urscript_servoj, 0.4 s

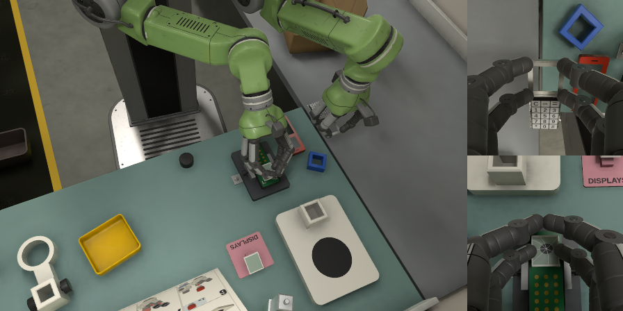R joints -50 0 51 43 -5 -78 160, 531 172 75, 61 7 -79, 12 -99 0, 0, tips 18 -8 143, 18 5 142, -18 17 147, -18 -17 147. L joints 21 -8 47 71 55 -142 131, 462 345 84, 0 0 -100, 12 -99 0, 22, tips 18 18 145, 18 -20 146, -18 -20 146, -18 21 146. Torso joints 706. Base. Camera 843 -41 792, -45 18 -88, 29 96 5
servoj([-0.8668, -0.0041, 0.8862, 0.7439, -0.0871, -1.3616, 2.7883]) # right
rq_move(255) # right
set_thumb([0.018, -0.008, 0.143]) # right
set_index([0.018, 0.005, 0.142]) # right
set_middle([-0.018, 0.017, 0.147]) # right
set_ring([-0.018, -0.017, 0.147]) # right
servoj([0.3653, -0.1479, 0.8216, 1.2455, 0.9660, -2.4796, 2.2931]) # left
rq_move(210) # left
set_thumb([0.018, 0.018, 0.145]) # left
set_index([0.018, -0.020, 0.146]) # left
set_middle([-0.018, -0.020, 0.146]) # left
set_ring([-0.018, 0.021, 0.146]) # left
set_torso([0.706])
set_base([0.000, 0.000, 0.0000])

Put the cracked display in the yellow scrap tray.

servoj([-0.8663, -0.0117, 0.9026, 0.7512, -0.0765, -1.3809, 2.7868]) # right
rq_move(228) # right
set_thumb([0.018, -0.015, 0.147]) # right
set_index([0.018, 0.015, 0.147]) # right
set_middle([-0.018, 0.015, 0.147]) # right
set_ring([-0.018, -0.014, 0.147]) # right
rq_move(240) # left
set_thumb([0.018, -0.005, 0.134]) # left
set_index([0.018, 0.017, 0.125]) # left
set_middle([-0.018, 0.016, 0.126]) # left
set_ring([-0.018, -0.016, 0.126]) # left
set_base([0.000, 0.000, 0.0001])
